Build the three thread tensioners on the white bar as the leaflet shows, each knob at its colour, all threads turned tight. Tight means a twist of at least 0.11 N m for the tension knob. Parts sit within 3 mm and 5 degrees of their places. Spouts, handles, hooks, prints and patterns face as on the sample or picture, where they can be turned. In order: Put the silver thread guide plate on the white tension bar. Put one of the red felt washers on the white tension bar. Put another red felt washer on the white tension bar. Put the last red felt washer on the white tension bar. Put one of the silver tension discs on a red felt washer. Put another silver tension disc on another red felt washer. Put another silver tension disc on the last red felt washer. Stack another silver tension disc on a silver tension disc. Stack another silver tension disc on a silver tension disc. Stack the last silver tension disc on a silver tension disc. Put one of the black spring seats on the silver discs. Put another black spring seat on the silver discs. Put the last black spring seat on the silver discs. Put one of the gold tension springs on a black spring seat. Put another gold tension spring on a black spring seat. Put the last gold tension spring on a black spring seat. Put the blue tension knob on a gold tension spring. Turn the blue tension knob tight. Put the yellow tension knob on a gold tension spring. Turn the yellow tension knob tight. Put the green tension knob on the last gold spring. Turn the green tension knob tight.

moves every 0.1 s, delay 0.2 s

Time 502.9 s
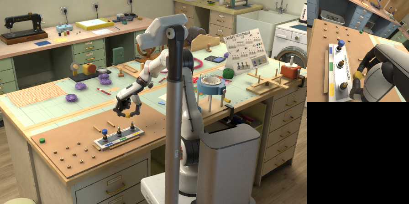C527 R464731670501599489401499488010t525544654i525587656m509564589r486561580l469559573e525624595

R510505492499484499500
R507507494498489499500
R505508496498494499500
R503505498499497499500
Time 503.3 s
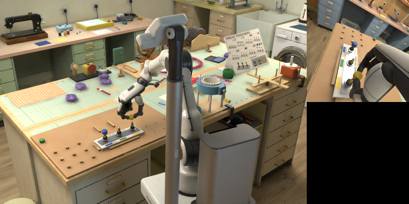C527 R468732666503599489407499464010t525544654i525587656m509564589r486561580l469559573e524626599

hold
hold
hold
hold
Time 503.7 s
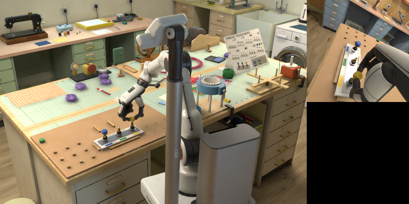C527 R469734666504599489408499461010t525544654i525587656m509564589r486561580l469559573e524628601

R501500499
R501501499
R501503499
R501504499
R500504499
R500504500
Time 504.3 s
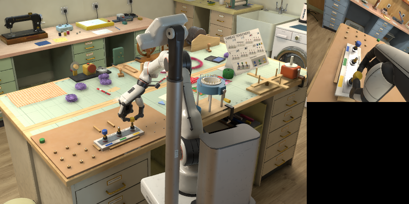C527 R469734666505599488408500461010t525544654i525587656m509564589r486561580l469559573e523628601

R501504500
R501503499
hold
hold
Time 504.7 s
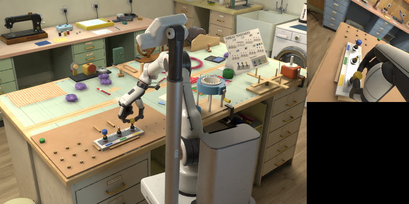C527 R469737666505599488408500461010t525544654i525587656m509564589r486561580l469559573e523629602

R501501499500510500500
R501501499500522500500
R502500499500535500500
R503500499501545500500
